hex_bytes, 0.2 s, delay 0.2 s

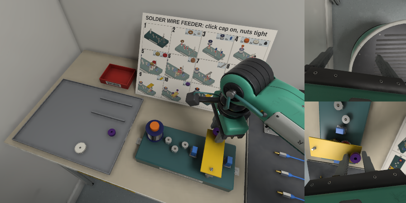R 169 464 233, 0 100 0, -5 0 100, 34. L -438 1002 20, 4 99 15, 91 2 -41, 110. Camera 1434, -3 80 60, 100 3 0

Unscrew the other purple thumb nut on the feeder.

8008008008018038EEFB2800800800800800800000
